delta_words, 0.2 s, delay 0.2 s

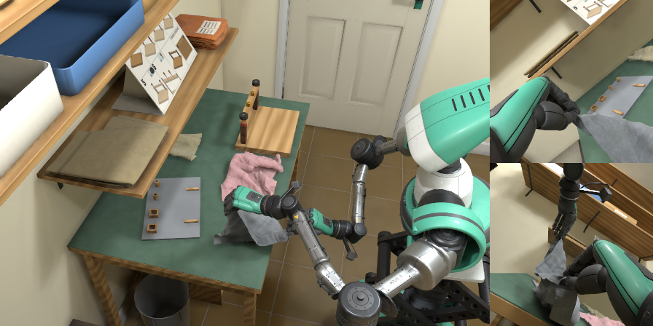R 156 1190 980, -94 35 2, -35 -94 1, 0, tips 14 39 125, 20 51 126, 4 48 125, -13 47 122, -28 49 110. L -32 1057 960, -50 83 24, 74 56 -37, 0, tips 12 -43 124, 21 -49 125, 4 -49 126, -13 -47 122, -28 -49 110. Base. Camera 1286, 0 67 74, 100 0 0

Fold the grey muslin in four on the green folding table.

R right 6 up 50 away 29 tipaway 1 ccw 8 tipright 5t503522491i500487495m500496498r500500500l500501500 L right 26 up 19 near 41 cw 4 tipright 1t504483493i499510496m501507496r500499500l500499500 B500500500
